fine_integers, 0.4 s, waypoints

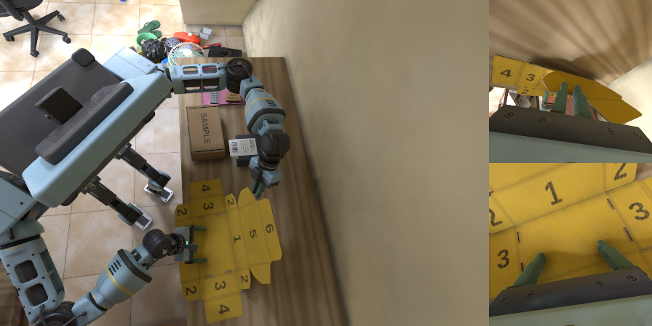R 526 -47 18, 53 38 -76, 59 -81 0, 100. L 589 190 168, 15 -54 -83, 86 -34 38, 13. Base. Camera 588 -84 1022, -10 37 -92, 84 53 12
52614,-4706,1823,-26234,-8608,-9707,9954,58950,18996,16807,21804,13369,-2164,1326,0,0,0

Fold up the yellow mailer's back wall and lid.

52675,-4676,839,-26410,-8656,-9698,10000,54102,13565,18807,22195,11620,-1681,28,-6,-9,3
